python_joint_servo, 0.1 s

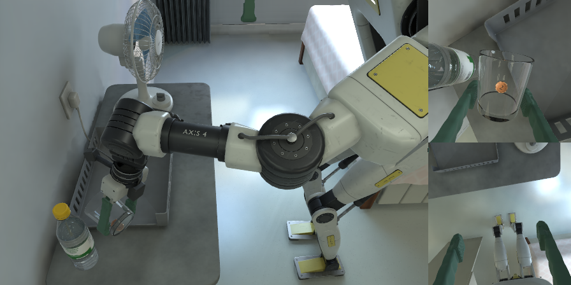R joints 167 0 -101 96 -73 48 -171, 433 24 470, 0 0 -100, 0 -100 0, 124. L joints 96 30 -64 56 -74 -32 67, 758 362 91, 30 6 -95, -56 -80 -22, 71. Torso joints 457. Camera 543 843 801, -3 -72 -69, -100 4 0
right.servo_j([2.907, -0.005, -1.757, 1.668, -1.272, 0.833, -2.992])
right.gripper.move(0.124)
left.servo_j([1.679, 0.526, -1.124, 0.981, -1.292, -0.553, 1.178])
left.gripper.move(0.071)
torso.move(0.457)

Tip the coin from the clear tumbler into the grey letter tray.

right.servo_j([2.907, -0.003, -1.757, 1.670, -1.272, 0.832, -2.991])
left.servo_j([1.671, 0.536, -1.143, 1.169, -1.282, -0.657, 1.220])
left.gripper.move(0.061)
